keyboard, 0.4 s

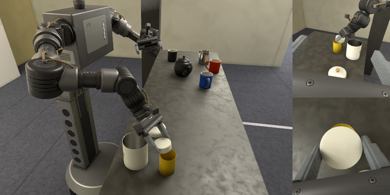R 56 528 554, 52 77 -37, -59 1 -81, 66. L 16 317 1017, 10 7 -99, -98 17 -9, 110. Camera 651, 0 51 86, 100 0 0

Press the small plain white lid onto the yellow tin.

R> d14 f15 s9 x16
